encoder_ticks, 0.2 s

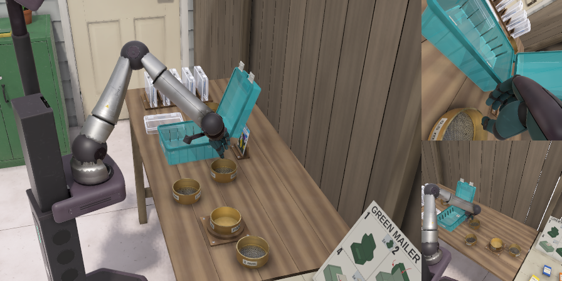R joints -20 42 -57 106 -94 -73 27, 537 -72 74, 33 -12 -94, 34 94 0, 20, tips 15 29 124, 21 64 125, 4 64 125, -12 65 122, -27 67 109. Torso joints 645. Base. Camera -308 -1398 1117, 44 72 -53, 86 -51 0
1818,2531,1395,3259,981,1223,2351,20,15,29,124,21,64,125,4,64,125,-12,65,122,-27,67,109,645,0,0,2048

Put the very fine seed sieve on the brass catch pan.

1839,2569,1428,3272,1027,1237,2302,12,15,33,124,21,60,125,4,59,125,-12,60,122,-27,62,109,645,0,0,2048
